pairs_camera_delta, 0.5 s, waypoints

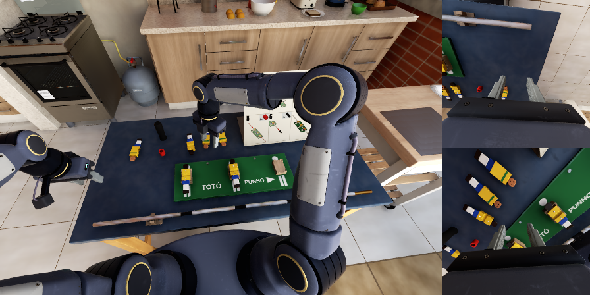R -44 -26 681, -3 64 77, 79 49 -38, 46. L -401 99 548, -2 42 91, -99 10 -7, 46. Base. Camera 637, 0 -60 -80

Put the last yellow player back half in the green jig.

R: position x=-87 y=-2 z=+82 rotation rx=+2.9 ry=-26.0 rz=-35.4 | L: position x=+0 y=+0 z=+1 rotation rx=-0.1 ry=-0.1 rz=+0.1 | base forward=+0 left=+0 turn_left=+0.0
